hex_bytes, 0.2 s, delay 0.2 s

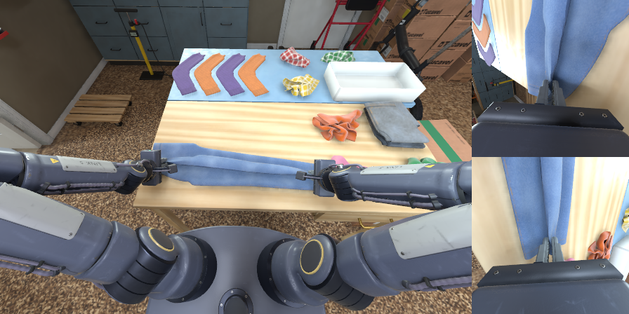R 274 601 310, 2 84 54, 3 -54 84, 6. L -271 601 362, 2 76 65, -3 66 -76, 8. Base. Camera 1438, 0 84 54, 100 0 0

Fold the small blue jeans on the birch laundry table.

8047E77FA800800800EEE800800800800800800F43800800800
